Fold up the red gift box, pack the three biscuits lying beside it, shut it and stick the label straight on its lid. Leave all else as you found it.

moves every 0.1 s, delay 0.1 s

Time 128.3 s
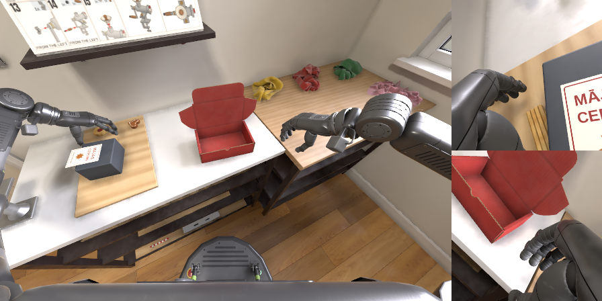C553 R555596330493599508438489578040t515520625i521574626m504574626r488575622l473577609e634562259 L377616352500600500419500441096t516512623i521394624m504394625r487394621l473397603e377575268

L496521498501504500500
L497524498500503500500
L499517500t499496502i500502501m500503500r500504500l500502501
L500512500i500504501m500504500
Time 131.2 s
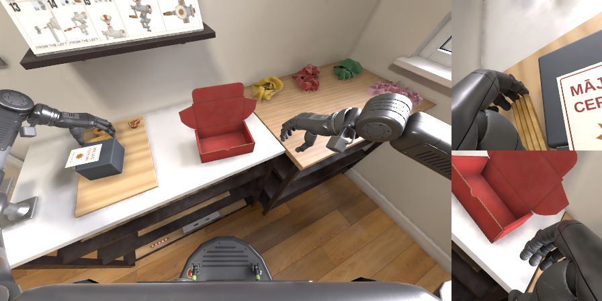C553 R555596330493599508438489578040t515520625i521574626m504574626r488575622l473577609e634562259 L376616352500600500417500444085t515503625i521403625m504402625r487408621l473411609e377574269

hold
L518501513500508500500
L535503527500515500500
L546504534500519500500
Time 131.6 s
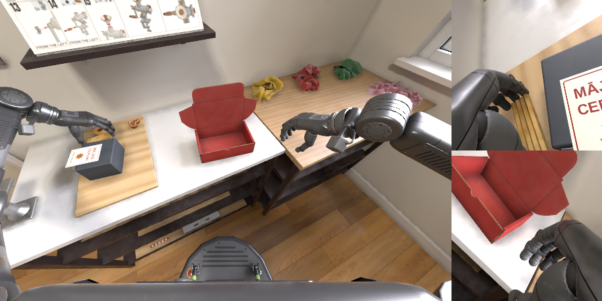C553 R555596330493599508438489578040t515520625i521574626m504574626r488575622l473577609e634562259 L378616354500600500415500447085t515503625i521403625m504402625r487408621l473411609e379575272

L547503532500518501500
L549500523500513501500
L550497512500507500500
L547494496501501500500t501489501i499508501
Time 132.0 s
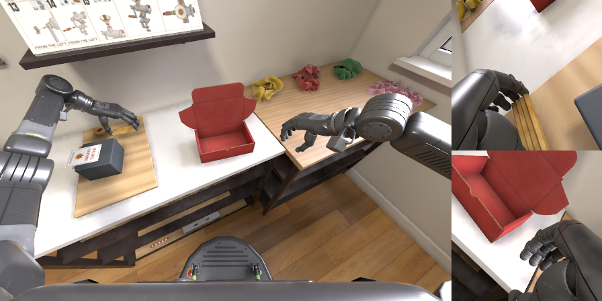C553 R555596329493599508438489578040t515520625i521574626m504574626r488575622l473577609e634562258 L400618367500600500405500470085t515503625i521403625m504402625r487408621l473411609e393575289

L545492484501497500500e485517477
L543490473500494500500
L543488467500494499500
L542487463500494499500
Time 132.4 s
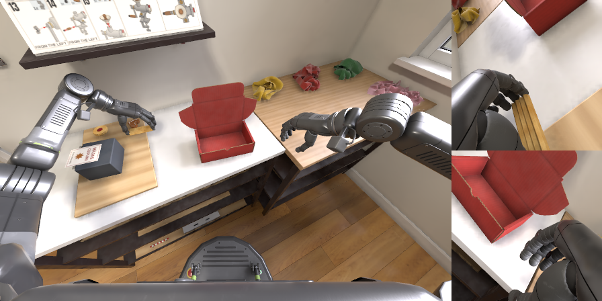C553 R555596329493599508438489578040t515520625i521574626m504574626r488575622l473577609e634562259 L416615362499600500406499467085t515503625i521403625m504403625r487408621l473410609e388580282

L541487462500494499500
L541488463499494499500
L542488464499494499500
L546489469500494499500
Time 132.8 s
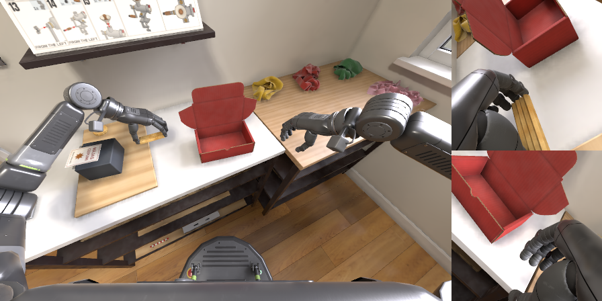C553 R555596330493599508438489578040t515520625i521574626m504574626r488575622l473577609e634562259 L433610347499600500409499459085t515503625i521403625m504403625r487408621l473410609e382582272

L550490475500494499500
L554492485500499499500
L554492494499504500500
L555491502499507500500
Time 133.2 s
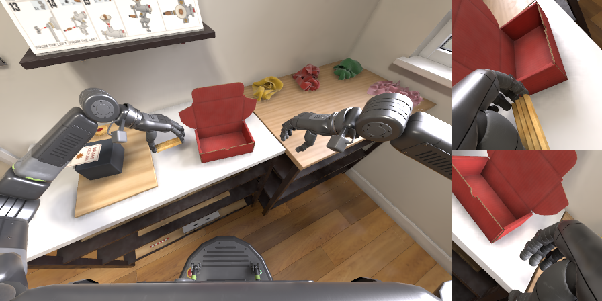C553 R555596330493599508438489578040t515520625i521574626m504574626r488575622l473577609e634562259 L456606337500600500411500454085t515503625i521403625m504403625r487408621l473410609e387585276

L555490506500507499500
L554491509500508499500
L554494510500508500500
L550505512501509500500
